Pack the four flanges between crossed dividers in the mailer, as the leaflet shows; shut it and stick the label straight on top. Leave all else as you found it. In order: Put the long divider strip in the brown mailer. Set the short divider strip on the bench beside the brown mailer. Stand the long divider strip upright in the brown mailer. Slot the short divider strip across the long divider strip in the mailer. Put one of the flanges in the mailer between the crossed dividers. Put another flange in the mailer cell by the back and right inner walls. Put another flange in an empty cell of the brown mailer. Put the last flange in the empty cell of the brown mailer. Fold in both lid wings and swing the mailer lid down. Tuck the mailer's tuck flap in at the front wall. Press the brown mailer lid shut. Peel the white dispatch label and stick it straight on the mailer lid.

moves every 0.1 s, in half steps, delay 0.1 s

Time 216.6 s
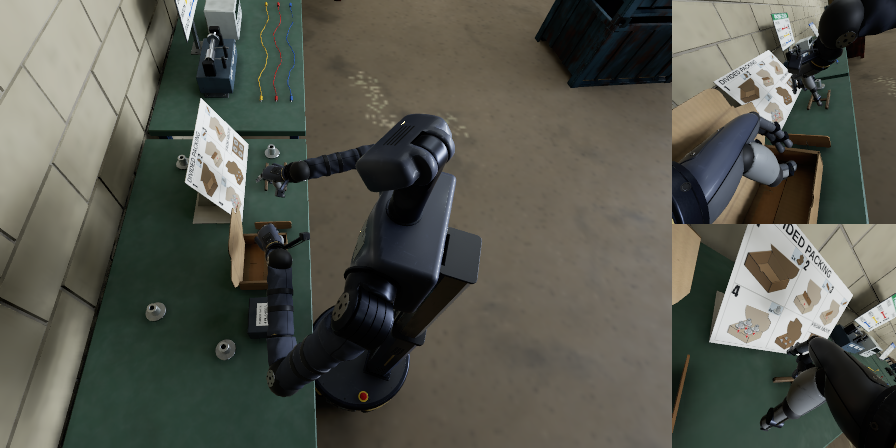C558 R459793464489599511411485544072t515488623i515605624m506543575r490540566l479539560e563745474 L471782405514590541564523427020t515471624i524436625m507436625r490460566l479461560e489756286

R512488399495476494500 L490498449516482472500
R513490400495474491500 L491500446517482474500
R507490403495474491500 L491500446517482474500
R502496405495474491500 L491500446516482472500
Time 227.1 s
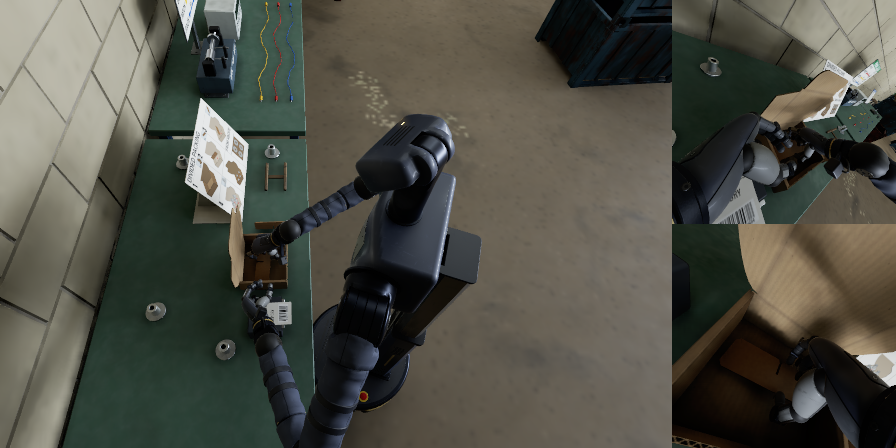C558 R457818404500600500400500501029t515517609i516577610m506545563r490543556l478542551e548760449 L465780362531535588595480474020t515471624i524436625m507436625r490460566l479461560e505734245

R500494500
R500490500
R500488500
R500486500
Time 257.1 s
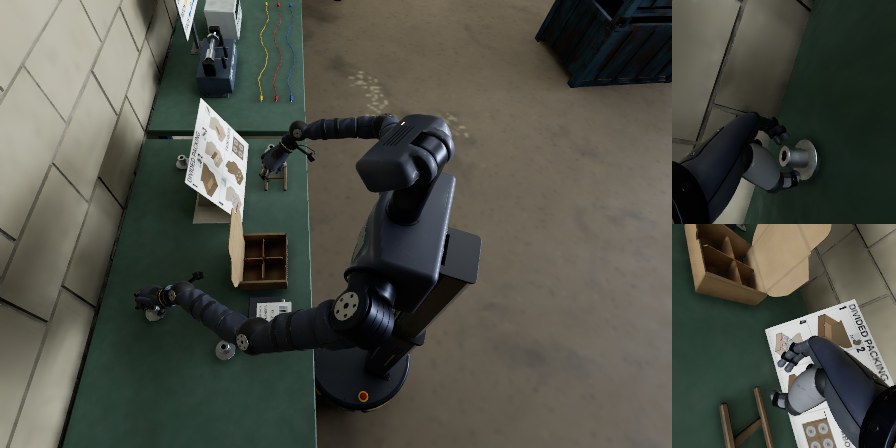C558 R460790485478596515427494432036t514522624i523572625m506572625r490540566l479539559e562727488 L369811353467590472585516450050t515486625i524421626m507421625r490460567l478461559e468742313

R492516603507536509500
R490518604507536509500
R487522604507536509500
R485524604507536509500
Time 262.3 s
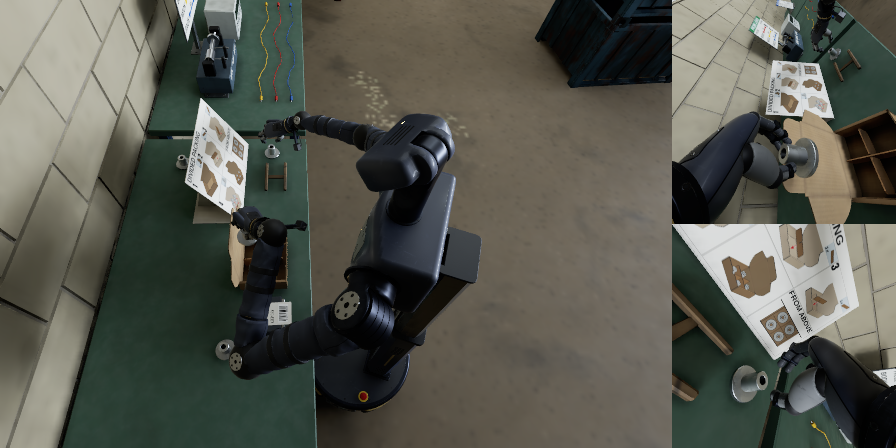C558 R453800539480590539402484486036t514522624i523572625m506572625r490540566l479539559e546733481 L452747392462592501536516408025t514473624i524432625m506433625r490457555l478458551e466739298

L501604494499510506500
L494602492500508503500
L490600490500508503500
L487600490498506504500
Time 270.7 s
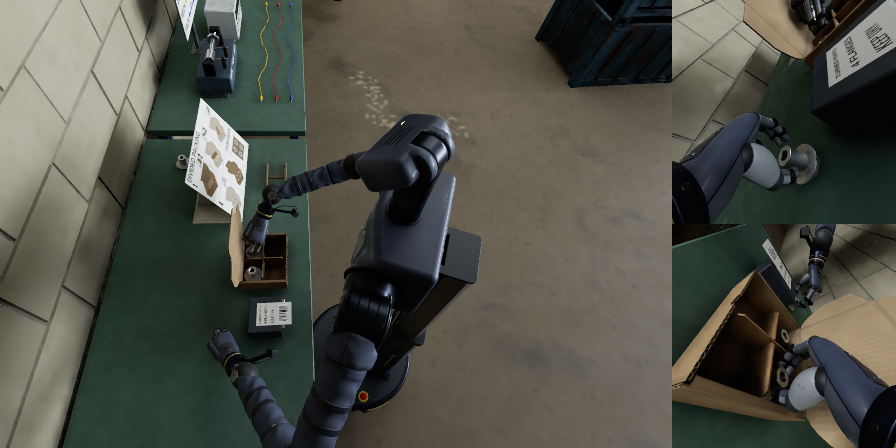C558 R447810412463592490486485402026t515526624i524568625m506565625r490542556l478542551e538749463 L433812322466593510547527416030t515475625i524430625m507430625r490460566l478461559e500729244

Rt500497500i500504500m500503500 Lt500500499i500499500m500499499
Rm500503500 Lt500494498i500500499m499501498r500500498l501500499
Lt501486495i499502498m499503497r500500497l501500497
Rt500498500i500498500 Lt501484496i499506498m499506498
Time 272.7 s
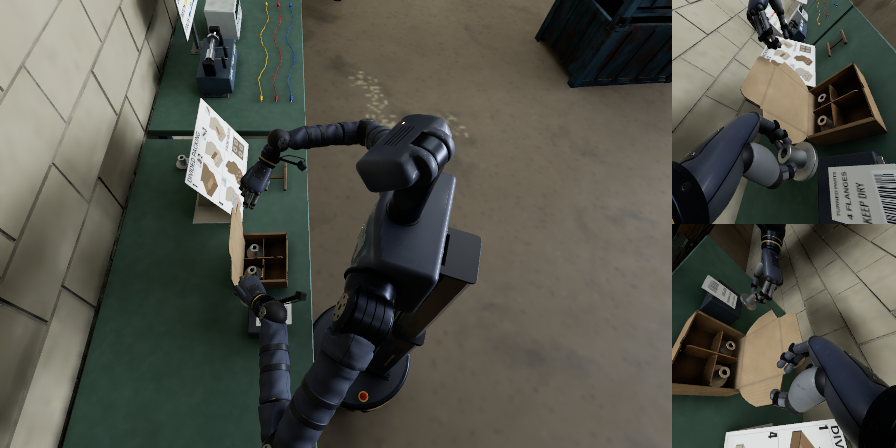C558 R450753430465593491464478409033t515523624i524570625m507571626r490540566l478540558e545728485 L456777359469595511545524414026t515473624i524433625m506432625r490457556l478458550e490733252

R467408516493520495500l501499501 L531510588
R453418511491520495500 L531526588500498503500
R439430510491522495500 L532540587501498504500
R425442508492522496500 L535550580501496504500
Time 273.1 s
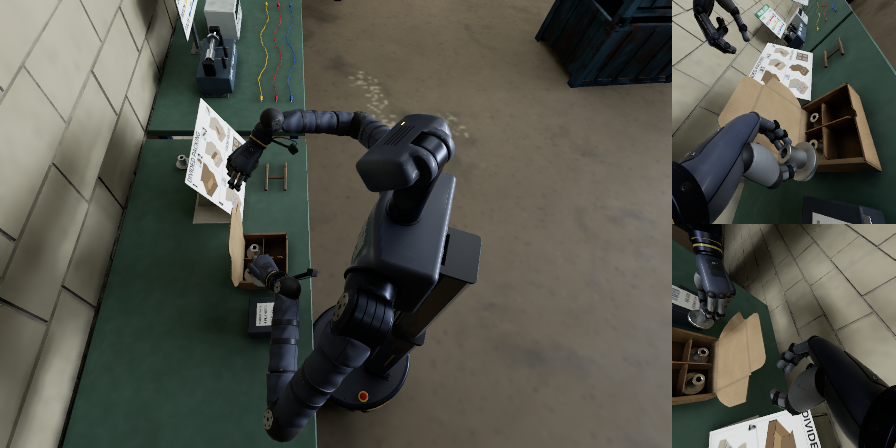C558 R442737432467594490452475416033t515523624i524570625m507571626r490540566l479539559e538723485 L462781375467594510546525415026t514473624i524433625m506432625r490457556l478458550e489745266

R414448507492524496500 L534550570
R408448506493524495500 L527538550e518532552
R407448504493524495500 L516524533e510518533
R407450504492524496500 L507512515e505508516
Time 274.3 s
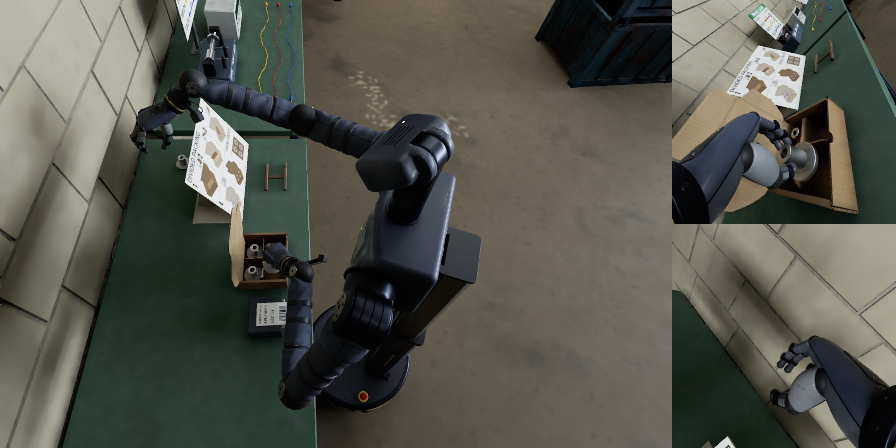C558 R385705436474596488415471456033t515523624i524570625m507571626r490540566l479539559e493695458 L469792390466593510547527416026t514473624i524433625m506432625r490457556l478458550e495758283

R468482505
R485492504500504500500
Lt502485496r499500500
hold
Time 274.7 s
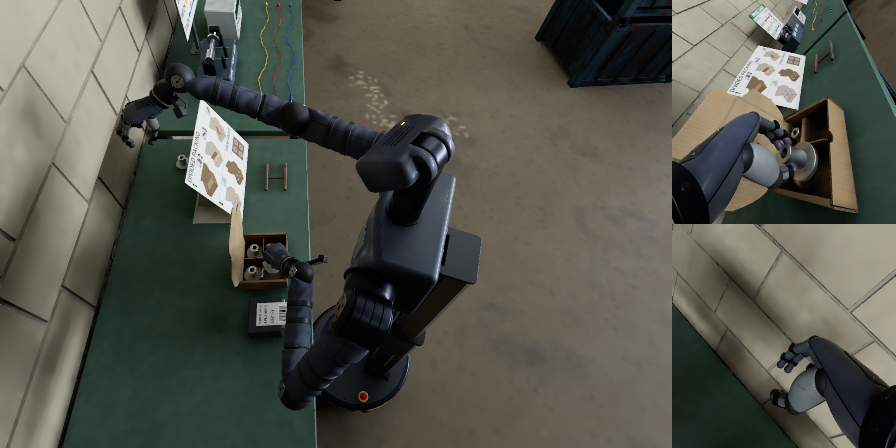C558 R379701437474596488412471462033t515523624i524570625m507571626r490540566l479539559e487685448 L469792390466593510547527416026t515473624i524433625m506432625r490457556l478458550e495758283

hold
L500512500495498494500
L499526498490498487500
L500548500493500491500
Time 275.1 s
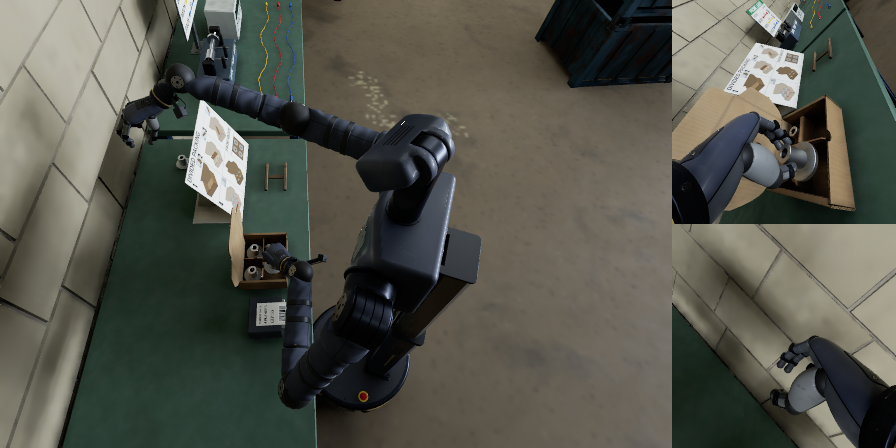C558 R379701437473596488412471462033t515523624i524570625m507571626r490540566l479539559e487685448 L469795390470595507549521415026t515473624i524432625m506432625r490457556l478458550e494758285

L501564502
L503566500500500497500
L502554499e508504501
L502536499
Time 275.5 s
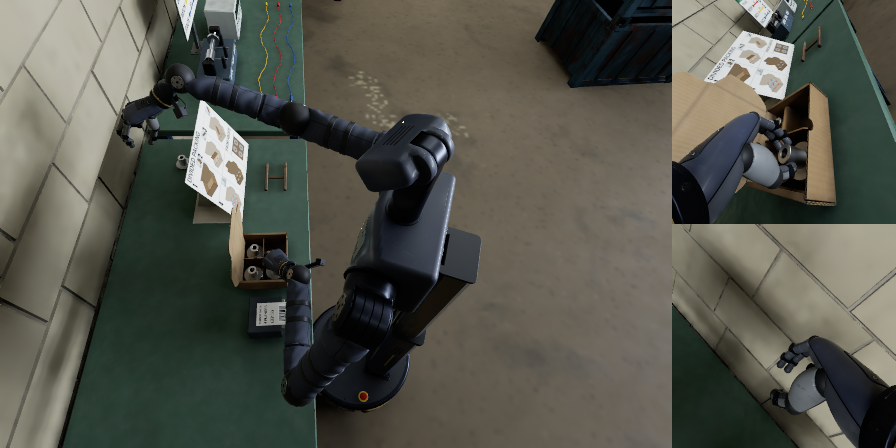C558 R379701437473596488412471462033t515523624i524570625m507571626r490540566l479539559e487685448 L469808390472596506549519415026t515473624i524432625m506432625r490457556l478458550e497759285

L500520500
L500510500
hold
hold
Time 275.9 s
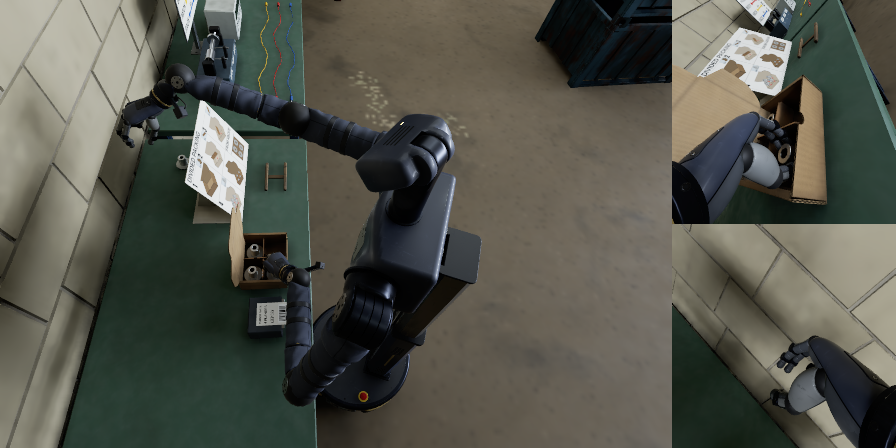C558 R379701437473596488412471462033t515523624i524570625m507571626r490540566l479539559e487685448 L469811390472596506549520415026t515473624i524433625m506432624r490457556l478458550e498760286

Rt500495500i500505500m500504499 Lt501489497i499505498m500504499
Rt500491500i500509500m500508499 Lt500496500i500502500m500501500
Rt500492500m500508500 Lt500501500i500499500m500499500
Lt500502500i500498500m500498500
hold
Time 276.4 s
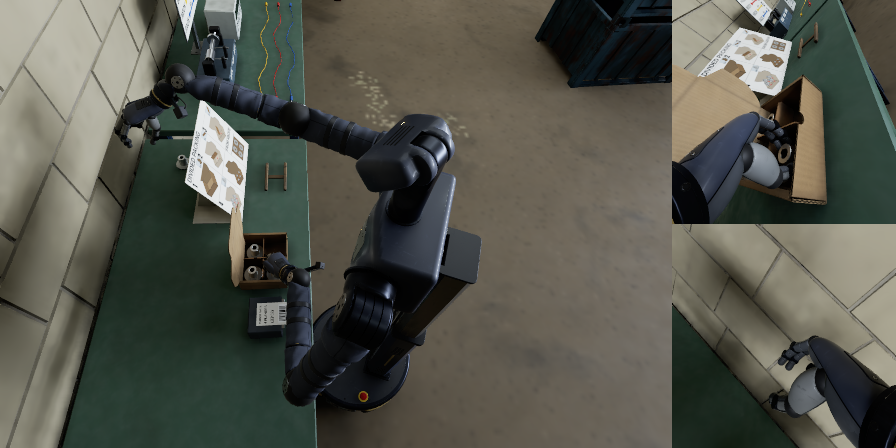C558 R379701437473596488412471462048t515515624i524579625m507579625r490540566l479539559e487685448 L469811390472596506549520415028t515475624i524431625m506431625r490457556l478458550e498760286

hold
R504500502 L500498500
R515502513500500503500 L500492500m500501500
R533506530498502507500 L500480500
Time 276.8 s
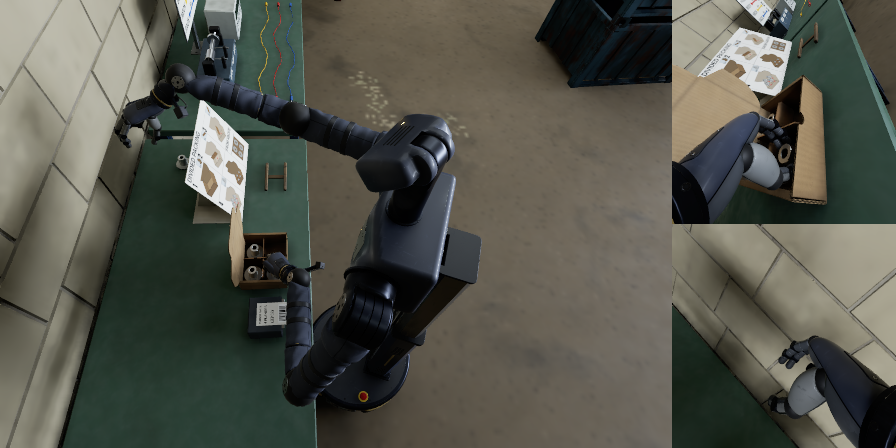C558 R380701437473596488412471462050t515514624i524579625m507579625r490540566l479539559e488685449 L469810390472596506549520415031t515475624i524430625m506430625r490457556l478458550e498760286

R557512550496502508500 L500456500
R576514565496502511500 L499434498501500502500t500501500r500500501l500500501
R584514571494502512500 L494422489508500501500m500499500r500501504l500502503
R584516569494502512500 L486416475516500500500t500502500l501503504
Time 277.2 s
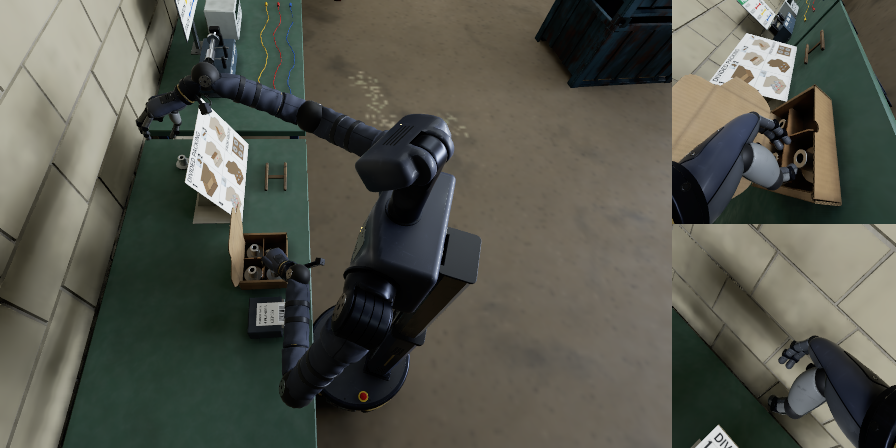C558 R394704451465593487414462465050t515514624i524579625m507579625r490540566l479539559e503701470 L468798389472596508549522416031t515476624i524430625m506431625r490458557l478459551e495758283

R582514565494502512500 L478416459522502503500i500499500r500502507l501501504e483462432
R581514564494504512500 L472422445528502503500r500500504l501500503
R582514565494504512500 L471432437532502505500r500500504l500500502
R583516570494502512500 L473438430533500507500r500500502l500500502
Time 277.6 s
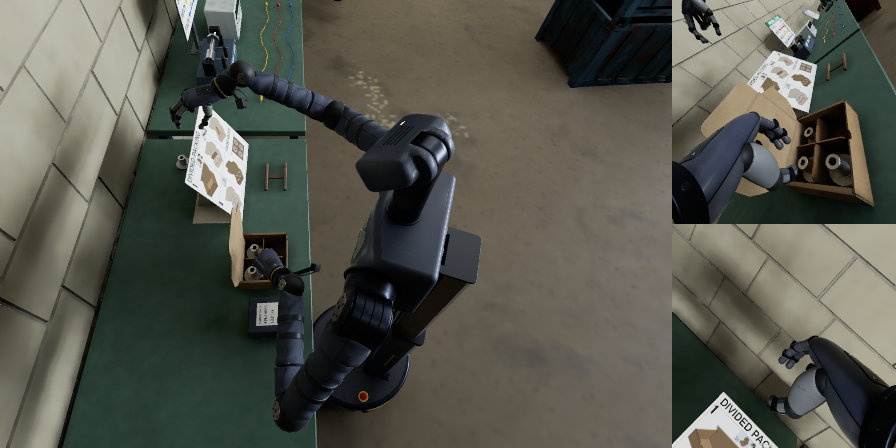C558 R411707464456588485417453468050t515514624i524579625m507579625r490540566l479539559e523711483 L462781379469591527547539421033t515477624i524429625m506430625r490459563l478460556e494748266

R584516571494502512500 L472444423533500510500r500500502
R584516571494502512500 L471450418533500512500l501500502
R581516568494502512500 L466456418531502514500r500500501
R581516568496502511500 L461462421530502515500r500501501
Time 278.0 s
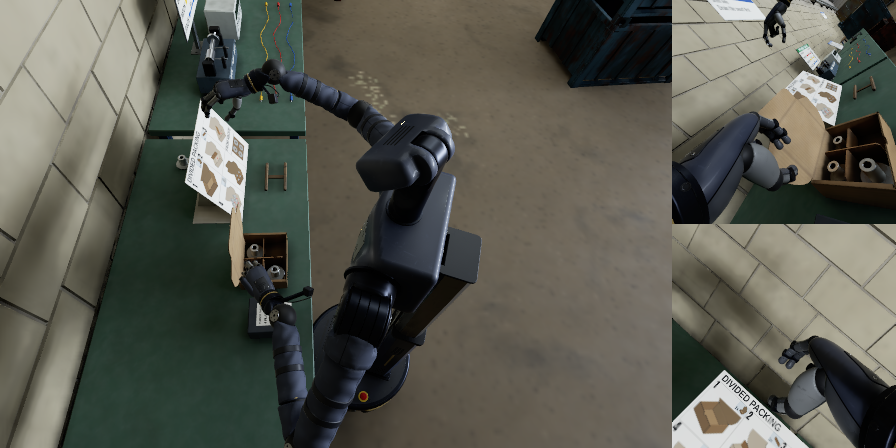C558 R427710477448584483421446471050t515514624i524579625m507579625r490540566l479539559e539715489 L457770365463581545544558431033t515477624i524429625m506430625r490459565l478460558e502739250

R580516569496502511500 L454468425528500516500l500500501
R580516569494502512500e588510505 L452476426527498515500r500501501
R581518571494504512500e583512499 L451488421525496513500
R583518570496504511500e578512495 L454498422525494513500
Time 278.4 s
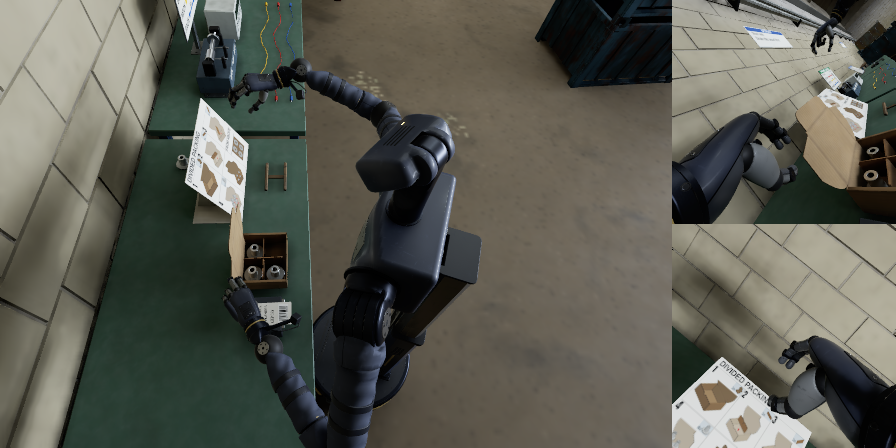C558 R446714494440577481427437475050t515514624i524579625m507579625r490540566l479539559e564718492 L446762348455564562535577447033t515477624i524429625m506430625r490460566l478460559e527740246

R581518568496502511500 L465506436520494510500
R577518566495502509500 L477508457514496505500
R562516556496502508500 L488506479507496502500
R544512539497502505500
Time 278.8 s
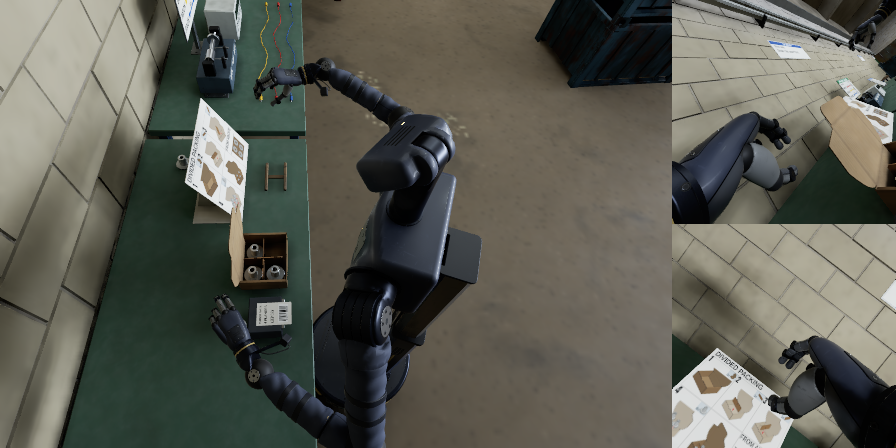C558 R462716507433572480432430478050t515514624i524579625m507579625r490540566l479539559e576721490 L440762338450554567533584457033t515477624i524429625m506430625r490460566l478460559e536747252

R523508520
R508502507498500501500
hold
hold
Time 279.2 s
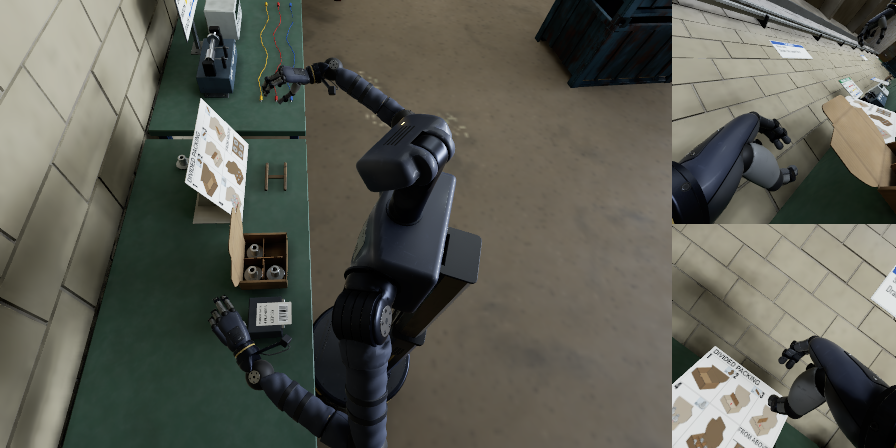C558 R465717510432570480433429480050t515514624i524579625m507579625r490540566l479539559e578723489 L440762338449554567533584457033t515477624i524429625m506430625r490460566l478460559e537747252

hold
L500500500 B500500503
B500500508
B499500514
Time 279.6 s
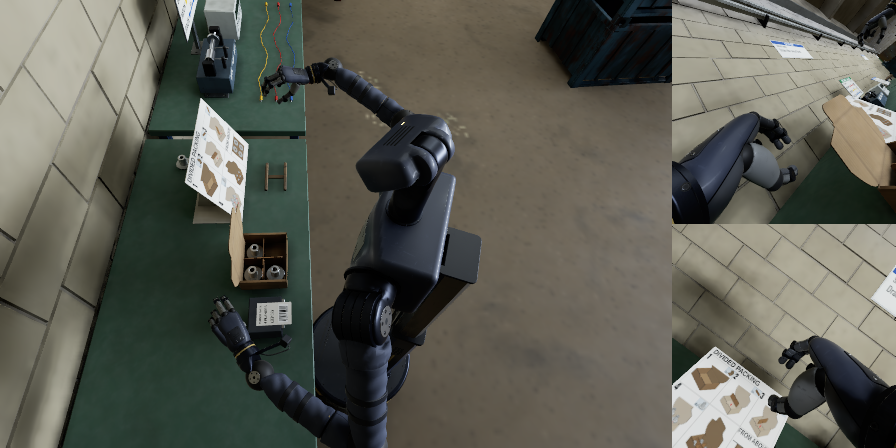C558 R463717509432570479433429479050t515514624i524579625m507579625r490540566l479539559e576723489 L441762337449554566533584457033t515477624i524429625m506430625r490460566l478460559e537747252

R499500498 B499500520
R498500497 B499500526
L500500497 B498500531
B498500536
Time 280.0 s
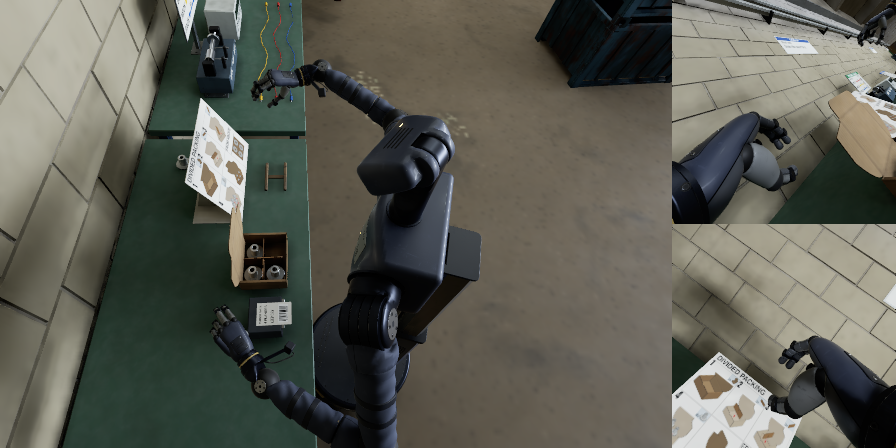C558 R455717502434570475434429475050t515514624i524579625m507579625r490540566l479539559e570723489 L442762330445554563536584459033t515477624i524429625m506430625r490460566l478460559e543747251

B498500542
B497500547
R499500498 B497500551
B497500556
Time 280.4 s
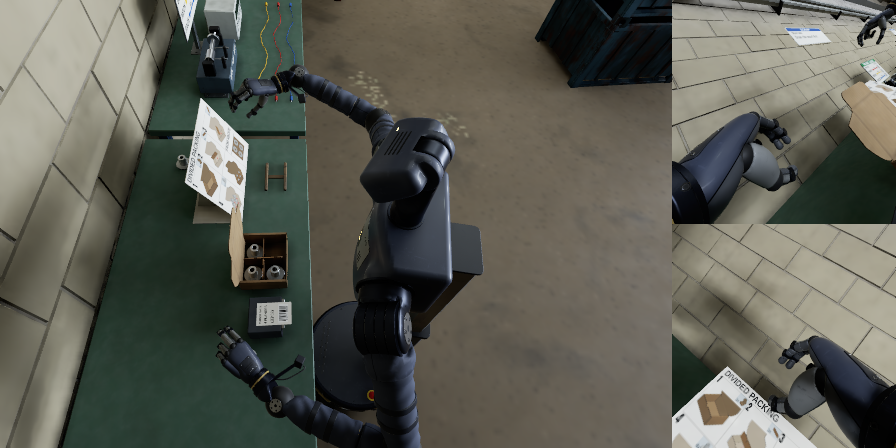C558 R438717487437571467438429467050t515514624i524579625m507579625r490540566l479539559e555723489 L448762314437554556541584464033t515477624i524429625m506430625r490460566l478460559e557747249

B497500560
R499500498 B496500564
L502500499 B496500568
B496500572
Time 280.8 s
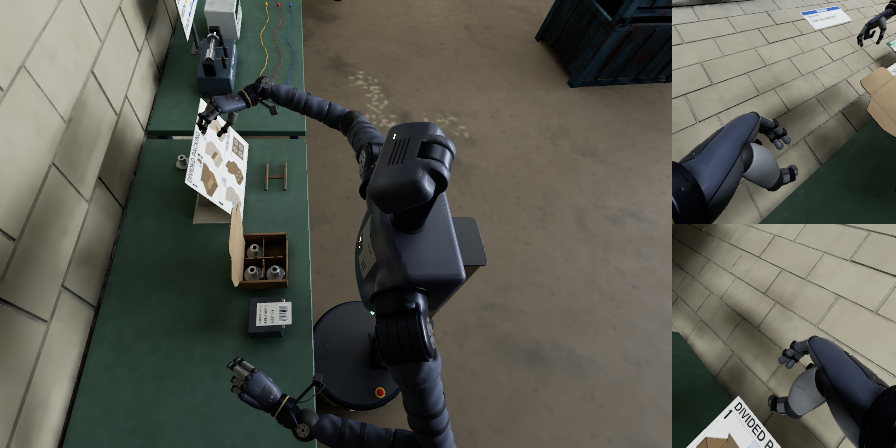C558 R415717458446571454446429455050t515514624i524579625m507579625r490540566l479539559e527723483 L461762291427554541547584473033t515477624i524429625m506430625r490460566l478460559e583747250

B496500575
B496500578
R500500497 B495500580
B495500583
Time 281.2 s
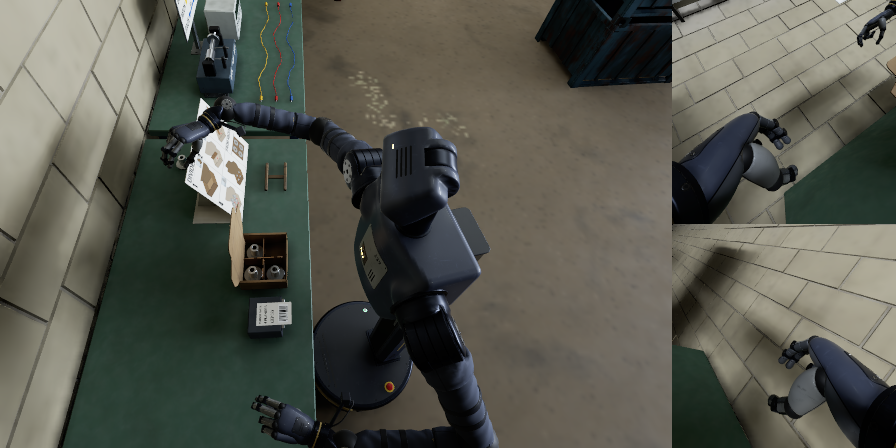C558 R399717426456571445456429445050t515514624i524579625m507579625r490540566l479539559e507723475 L477762272420554526552584483033t515477624i524429625m506430625r490460566l478460559e602747255

B495500585
B495500587
L502500499 B495500587
B495500588
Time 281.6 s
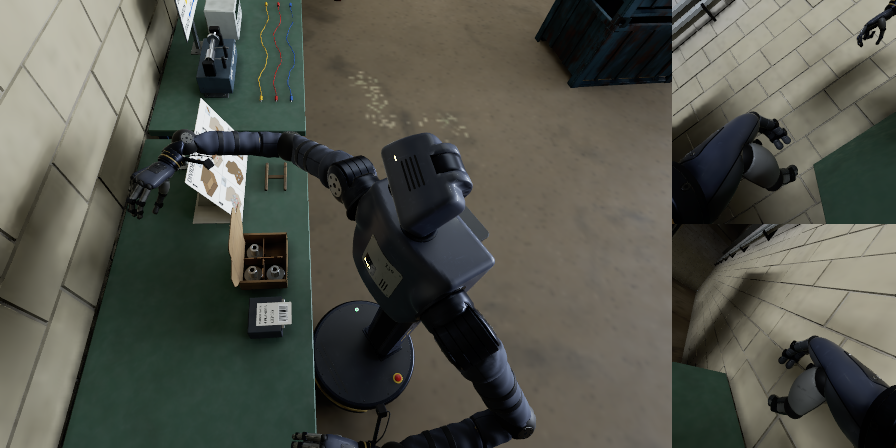C558 R388717377473571434473429435050t515514624i524579625m507579625r490540566l479539559e476723452 L507762251416554503554584498033t515477624i524429625m506430625r490460566l478460559e634747272

B495500589
B495500589
B495500589
B495500588
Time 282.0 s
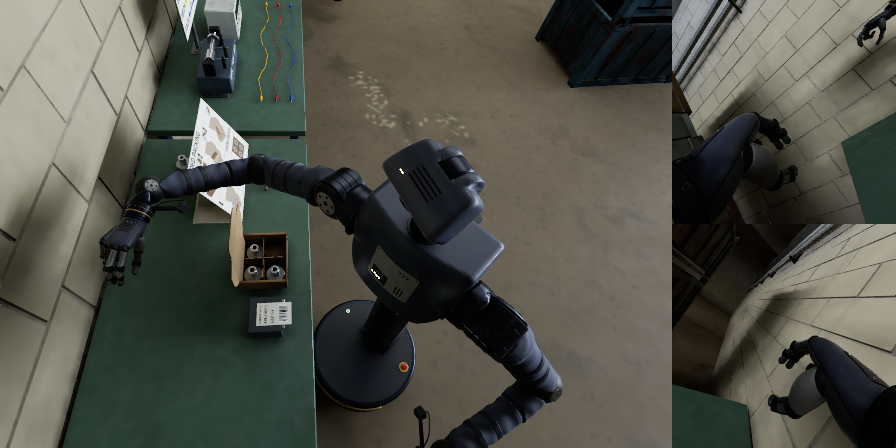C558 R390717337489571430489429430050t515514624i524579625m507579625r490540566l479539559e460723433 L534762240418554484553584510033t515477624i524429625m506430625r490460566l478460559e651747287

B495500587
B495500584
B495500582
B496500580
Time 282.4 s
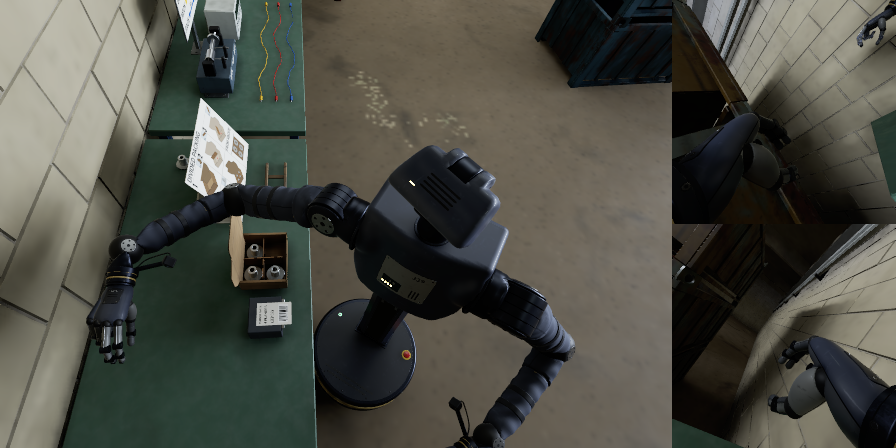C558 R405717289509571430509429430050t515514624i524579625m507579625r490540566l479539559e444723397 L570762237426554461548584525033t515477624i524429625m506430625r490460566l478460559e670747317

B496500578
B496500575
B495500571
B496500568
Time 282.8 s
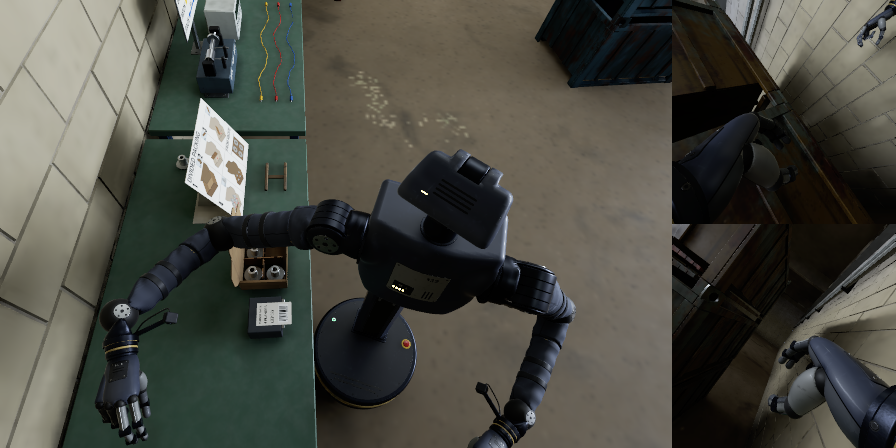C558 R422717259522571433522429433050t515514624i524579625m507579625r490540566l479539559e440723376 L594762240435554447542584534033t515477624i524429625m506430625r490460566l478460559e677747336

R500498503 B496500564
B497500559
R498500501 L499500498 B497500554
B497500549
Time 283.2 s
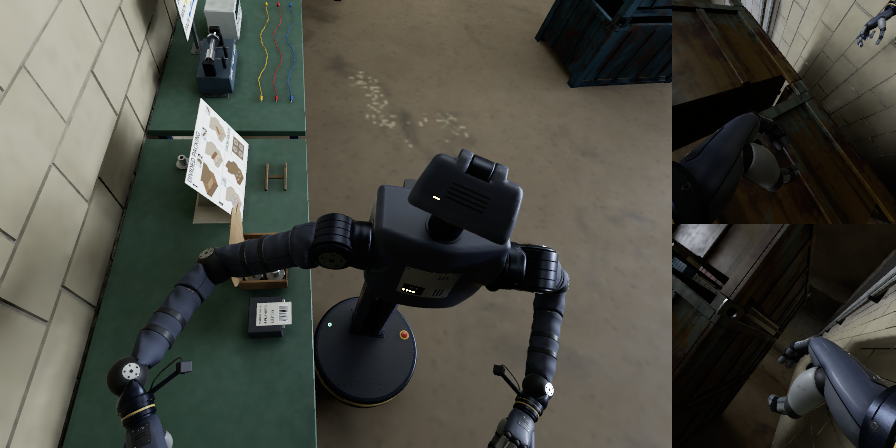C558 R444717235534571438534429438050t515514624i524579625m507579625r490540566l479539559e440723352 L617762248445554436535584541033t515477624i524429625m506430625r490460566l478460559e680747357

B497500544
R498500501 B497500539
L498498501 B498500534
R498500501 B498500529
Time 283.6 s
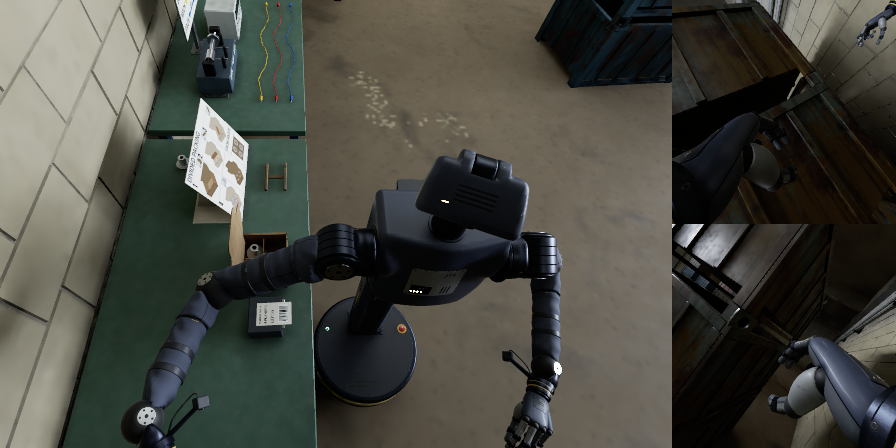C558 R463717219543571443542429444050t515514624i524579625m507579625r490540566l479539559e444723332 L632762256455554429529584546033t515477624i524429625m506430625r490460566l478460559e680747376

L499500498 B499500523
B499500517
R497500502 L499500498 B499500511
B499500506
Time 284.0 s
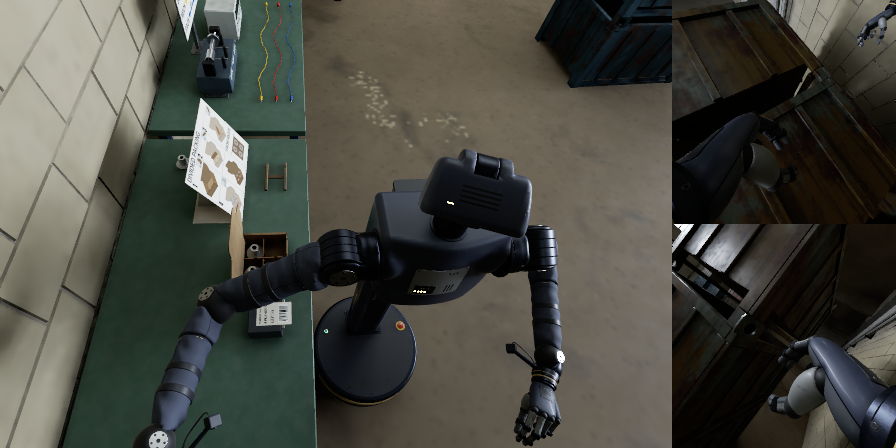C558 R471717214546571446545429446050t515514624i524579625m507579625r490540566l479539559e445723326 L638762259459554427527584547033t515477624i524429625m506430625r490460566l478460559e679747382

L498500501
R500498500
hold
hold
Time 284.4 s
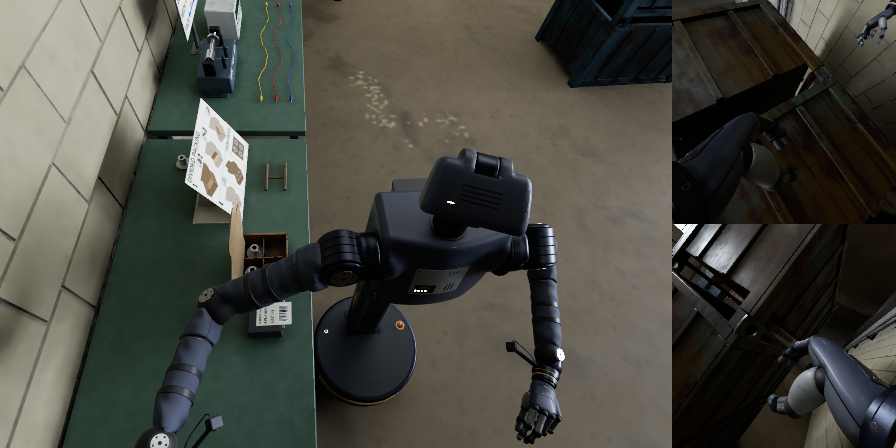C558 R471717214546570446546429446050t515514624i524579625m507579625r490540566l479539559e446723325 L638762260459554427527584547033t515477624i524429625m506430625r490460566l478460559e679747382

hold
hold
hold
B496500500
B489500500
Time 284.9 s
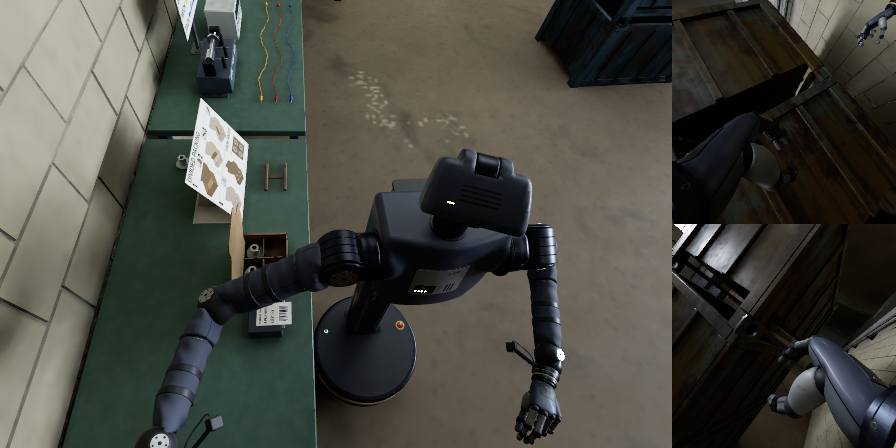C558 R471717214546571446546429446050t515514624i524579625m507579625r490540566l479539559e445723326 L638762260459554427527584547033t515477624i524429625m506430625r490460566l478460559e679747383

B481500501
B474500502
B467500502
B460500502
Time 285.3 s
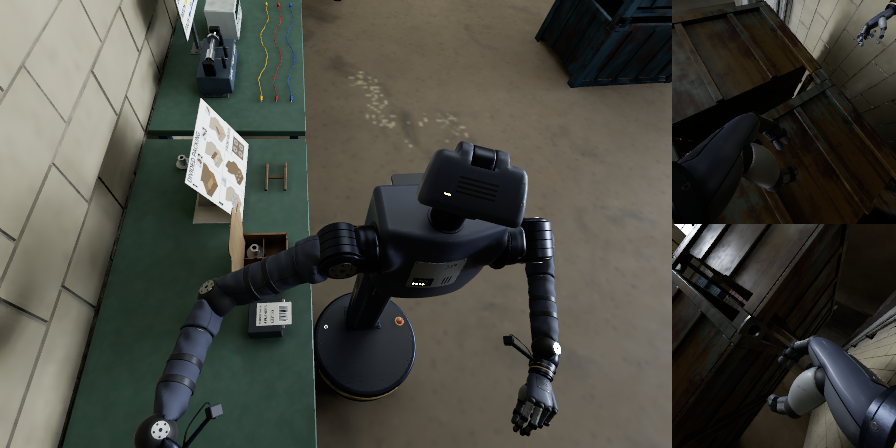C558 R470718221546571446545429446050t515514624i524579625m507579625r490540566l479539559e445723333 L637763266459555427527584548033t515477624i524429625m506430625r490460566l478460559e678747389

B453500502
B448500501
B443500500
B438500500
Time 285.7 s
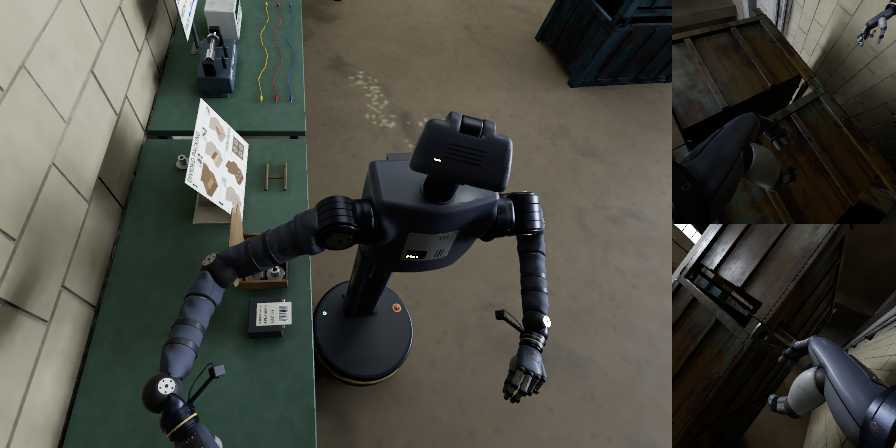C558 R468717243546571446545429446050t515514624i524579625m507579625r490540566l479539559e442723359 L635763289459554427527584547033t515477624i524429625m506430625r490460566l478460559e676747415

B434500500
B432500499
B429500499
B427500499
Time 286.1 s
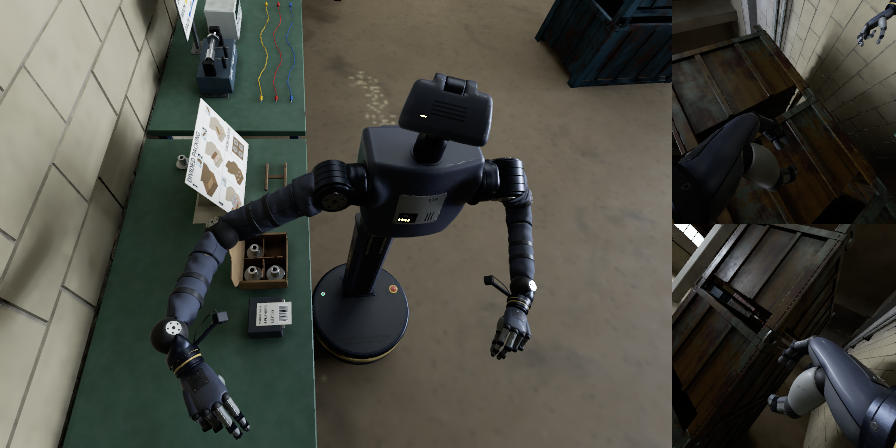C558 R466717268546570446545429446050t515514624i524579625m507579625r490540566l479539559e440723380 L633762313459554427527584547033t515477624i524429625m506430625r490460566l478460559e674747436

B427500499
B427500499
B427500499
B429500499
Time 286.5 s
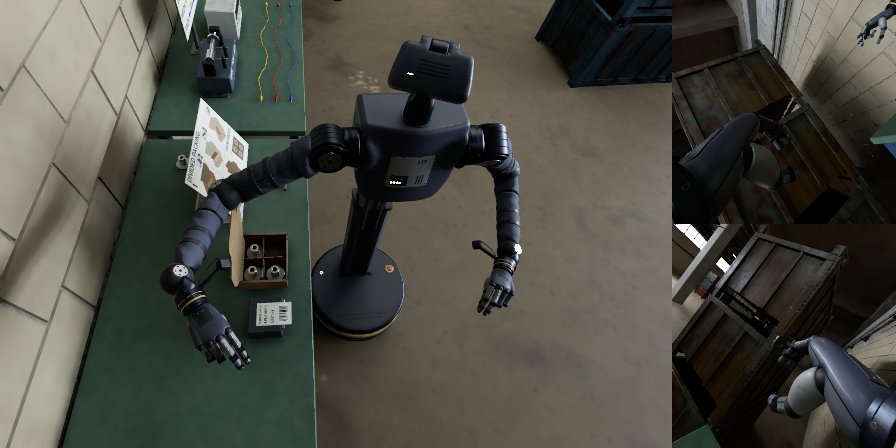C558 R462717300546570446545429446050t515514624i524579625m507579625r490540566l479539559e437723411 L630762344459554427527584547033t515477624i524429625m506430625r490460566l478460559e671747467

B432500499
B435500499
B438500499
B443500499
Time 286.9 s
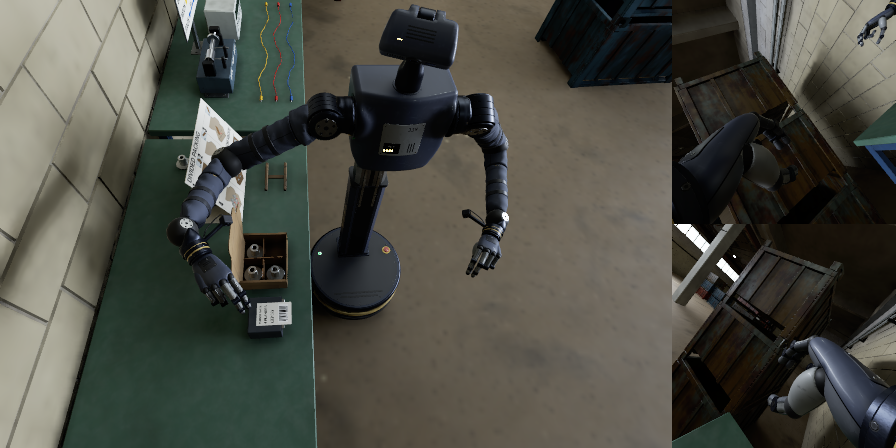C558 R459717333545570445545429446050t515514624i524579625m507579625r490540566l479539559e434723448 L626762377458554427527584547033t515477624i524429625m506430625r490460566l478460559e668747502

B449500499
B454500499
B460500500
B467500500
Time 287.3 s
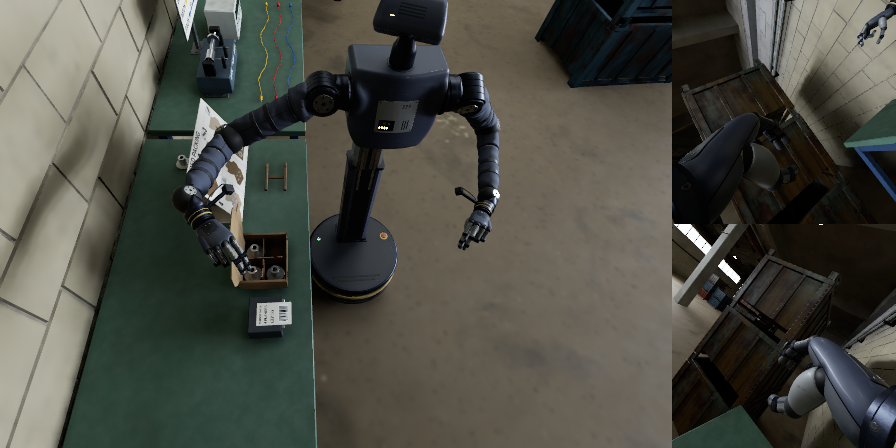C558 R457717355545570445545429446050t515514624i524579625m507579625r490540566l479539559e432723468 L624762398458554427527584547033t515477624i524429625m506430625r490460566l478460559e666747522

B475500500
B482500500
B489500499
hold
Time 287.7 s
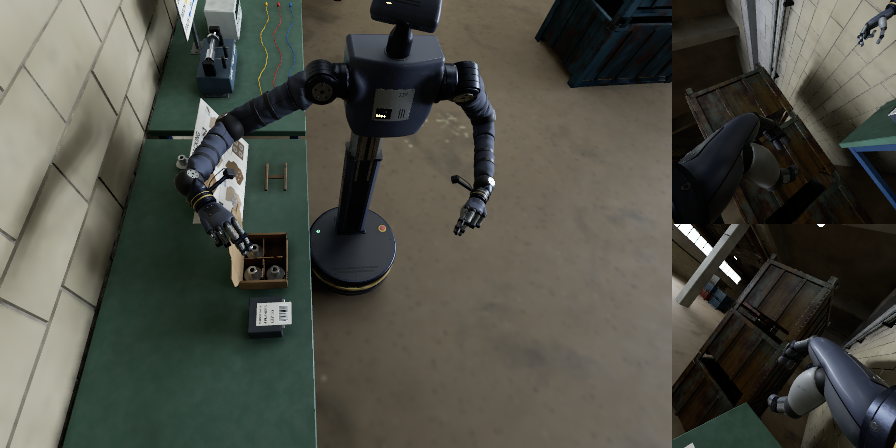C558 R456717364545570445545429446050t515514624i524579625m507579625r490540566l479539559e432723476 L624762409458554427527584547033t515477624i524429625m506430625r490460566l478460559e665747531

B499500499
B499500499
B498500499
B497500499
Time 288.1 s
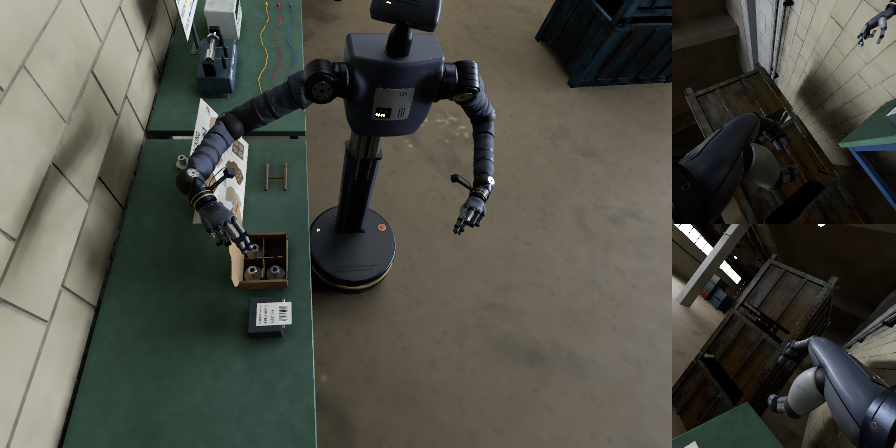C558 R456717364545571445545429446050t515514624i524579625m507579625r490540566l479539559e432723477 L624763409458554427527584547033t515477624i524429625m506430625r490460566l478460559e665747531

B495500499
B494500500
B494500500
B494500500
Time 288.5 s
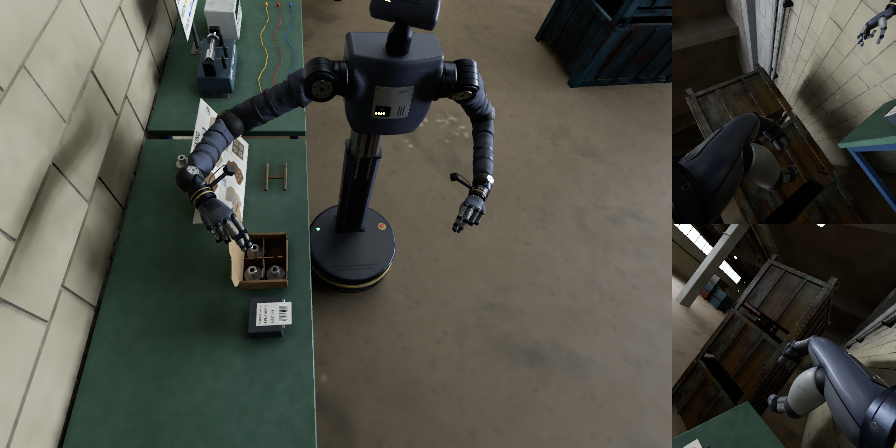C558 R456717367545570445545429446050t515514624i524579625m507579625r490540566l479539559e431723479 L623762411458554427527584547033t515477624i524429625m506430625r490460566l478460559e665747533

B493500500
B492500500
B491500500
B490500500
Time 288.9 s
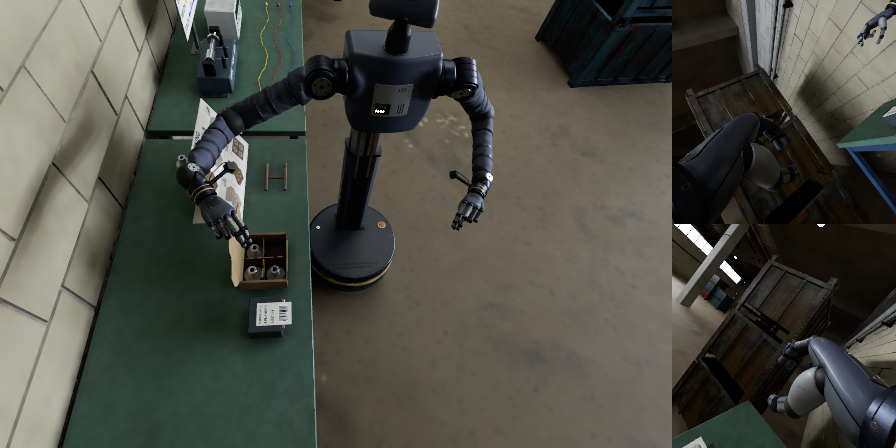C558 R455717370545571445545429446050t515514624i524579625m507579625r490540566l479539559e431723483 L623762414458554427527584547033t515477624i524429625m506430625r490460566l478460559e665747536

B490500500
B490500500
B490500500
B489500500
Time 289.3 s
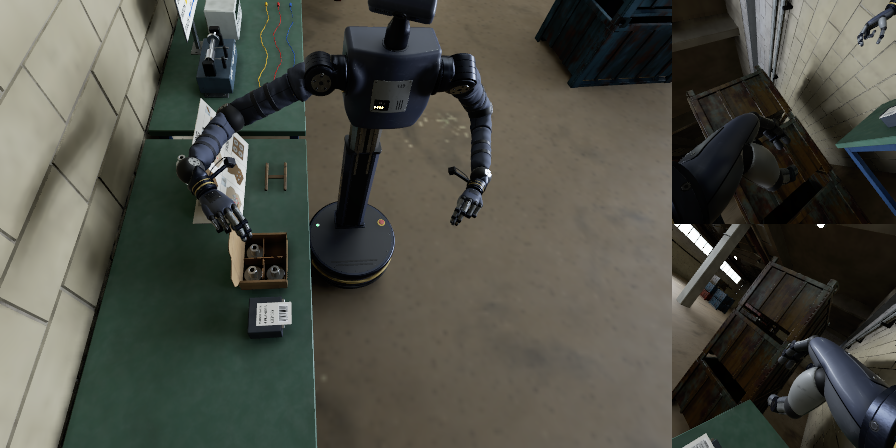C558 R455717374545570445545429446050t515514624i524579625m507579625r490540566l479539559e431723486 L622762418458554427527584547033t515477624i524429625m506430625r490460566l478460559e665747540

B489500500
B489500500
B489500500
B489500500
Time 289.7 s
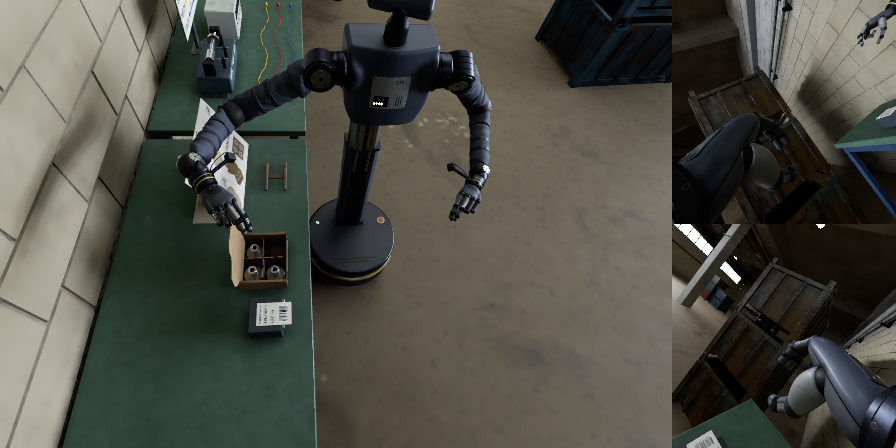C558 R454717379545570445545429446050t515514624i524579625m507579625r490540566l479539559e430723491 L622762422458554427527584547033t515477624i524429625m506430625r490460566l478460559e664747544

B489500500
B490500500
B490500500
B490500500
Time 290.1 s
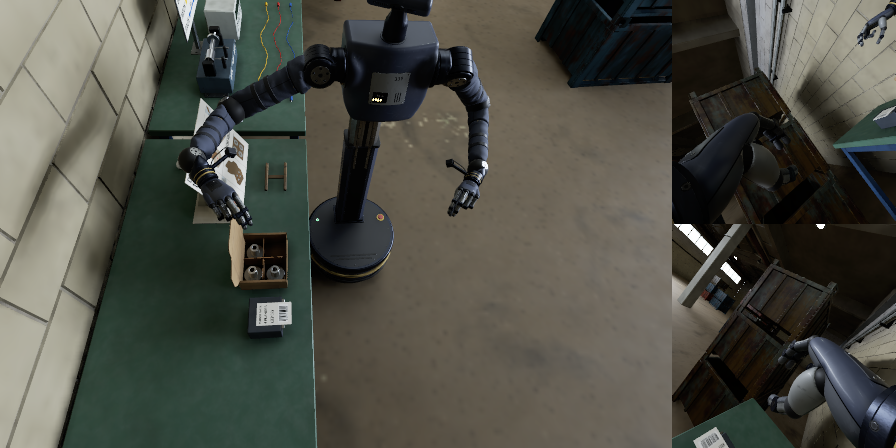C558 R454717383545570445545429446050t515514624i524579625m507579625r490540566l479539559e430723495 L622762427458554427527584547033t515477624i524429625m506430625r490460566l478460559e664747549

B491500500
B492500500
B492500500
B492500499
